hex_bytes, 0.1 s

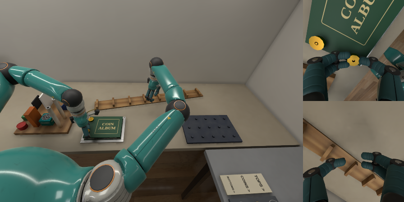R 46 576 641, 0 100 1, -53 1 -85, 33, tips 0 -26 129, 12 24 131, -12 25 131. L -293 616 401, 0 100 -1, 48 -1 -88, 18, tips 0 20 130, 12 -14 130, -12 -16 130. Base. Camera 651, 4 68 73, 100 -6 0

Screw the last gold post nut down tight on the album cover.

800800800800800800BD680080080080080080080080080080080080680F800A85FAA8008008008007F780D8007F780D800800800
